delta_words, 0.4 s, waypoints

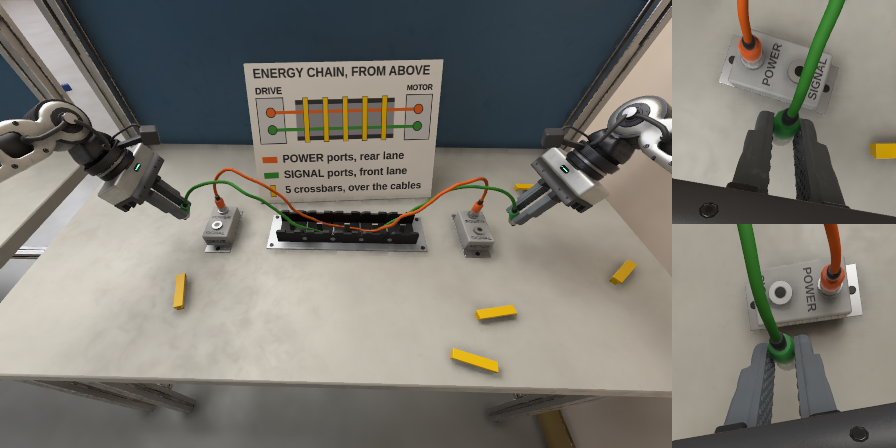R 355 402 364, -45 89 -5, -5 3 100, 16. L -308 402 379, 45 89 6, 6 4 -100, 16. Base. Head 0 50. Camera 492, 0 77 64, 100 0 0

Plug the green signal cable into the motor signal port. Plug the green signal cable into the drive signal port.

R left 27 up 2 tipnear 2 ccw 6 tipleft 15 close 16 L right 29 near 5 tipaway 1 ccw 7 tipright 15 close 16 B500500500
